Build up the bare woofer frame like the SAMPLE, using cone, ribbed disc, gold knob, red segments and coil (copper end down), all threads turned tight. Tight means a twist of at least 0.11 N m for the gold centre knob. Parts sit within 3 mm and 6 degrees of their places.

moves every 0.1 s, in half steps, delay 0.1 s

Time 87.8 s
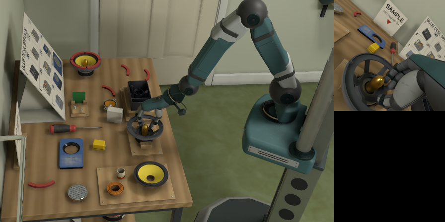C540 R511800596488599500401488506023t515528624i524566625m506565625e587673596

R480500477500494500500i500501500m500501500
R493500467500492500500
R495498461500492500500
R494500458500492500500t508501501m500500501
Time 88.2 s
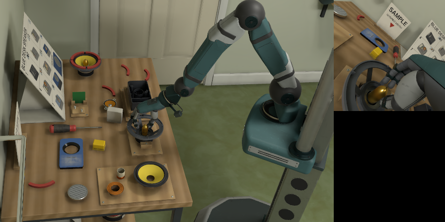C540 R508801591488599500401488501026t507525624i524566625m506566625e585674594

R504500465499494502500t512506501
R517500475499496502500t512510500
R528500496t504505499
R530500510500502500500t499501499
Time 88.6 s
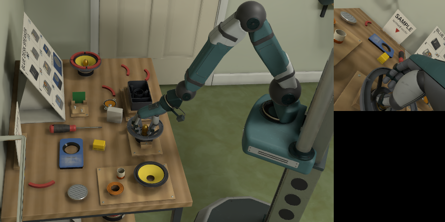C540 R511801585488599499401488497023t518528625i524566625m506566626e586674592

R519500525500506500500t497499500
R506500532500508500500
R494502528m499495498
R483502515m499493497
